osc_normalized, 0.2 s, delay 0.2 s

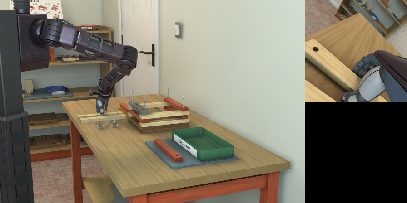R 442 -45 18, -1 1 -100, 56 83 0, 47, tips 12 9 105, 17 69 106, 3 68 105, -10 69 102, -23 71 92. Base. Camera -1029 -1426 544, 79 57 -23, 58 -81 -1

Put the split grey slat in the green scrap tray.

[-0.009, -0.095, 0.199, 0.001, -0.001, -0.145, -0.16, 0.000, 0.000, 0.000, 0.000, 0.000, 0.000, 0.000, 0.000, 0.000, 0.000, 0.000, 0.000, 0.000, 0.000, 0.000, 0.000, 0.000, 0.000]
